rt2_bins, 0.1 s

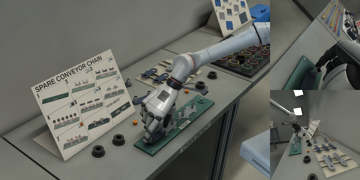R 338 524 48, 16 7 -99, -31 95 2, 73, tips 21 2 177, 21 132 178, 9 62 104, -14 58 88, -31 56 82. Base. Camera -556 1233 968, 70 -47 -54, -54 -84 3

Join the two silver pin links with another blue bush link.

0 128 128 128 128 128 128 118 128 128 128 128 128 128 128 128 128 128 128 129 128 128 129 128 128 128
